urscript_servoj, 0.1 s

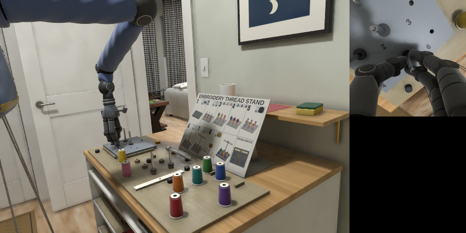R joints 92 3 -118 110 -71 -6 -37, 546 92 74, 1 -13 -99, -61 -79 10, 0, tips 0 -11 175, 15 11 178, -15 4 175. Torso joints 820. Camera 344 -1099 422, 40 89 -21, 90 -42 -8
servoj([1.6028, 0.0450, -2.0571, 1.9187, -1.2330, -0.1100, -0.6396])
rq_move(255)
set_thumb([0.000, -0.011, 0.175])
set_index([0.015, 0.011, 0.178])
set_middle([-0.015, 0.004, 0.175])
set_torso([0.820])

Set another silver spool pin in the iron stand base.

servoj([1.5949, 0.0442, -2.0623, 1.9124, -1.2290, -0.1178, -0.6438])
set_thumb([0.000, -0.003, 0.172])
set_index([0.015, 0.000, 0.173])
set_middle([-0.015, 0.003, 0.175])
